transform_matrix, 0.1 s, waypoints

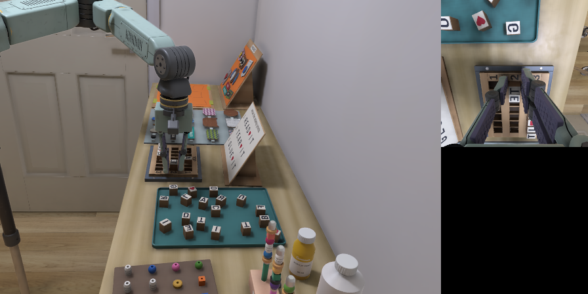R 618 195 42, 0 0 -100, -93 -37 0, 22. Base. Camera 942 -554 493, -24 86 -44, 95 30 6
matrix: 0.373 -0.928 -0.001 0.618 -0.928 -0.373 0.002 0.195 -0.002 0.000 -1.000 0.042; gripper: 0.022
base: 0.000 0.000 0.000

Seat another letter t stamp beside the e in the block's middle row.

matrix: 0.373 -0.928 -0.001 0.618 -0.928 -0.373 -0.002 0.194 0.002 0.001 -1.000 0.042; gripper: 0.024
